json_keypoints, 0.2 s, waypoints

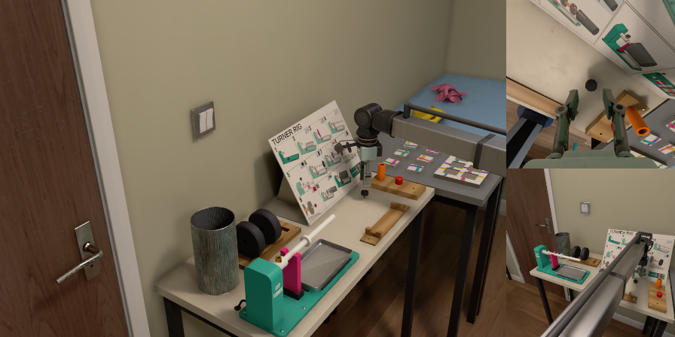R 976 -140 74, 0 0 -100, 60 -80 0, 42. Camera 296 1297 915, 56 -70 -45, -79 -61 -5
{"arm": {"points": [976.5, -140.0, 194.4, 957.5, -114.8, 74.5, 994.8, -164.3, 74.3]}}

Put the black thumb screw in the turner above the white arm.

{"arm": {"points": [976.3, -139.4, 179.4, 957.6, -114.8, 59.4, 994.7, -164.4, 59.4]}}
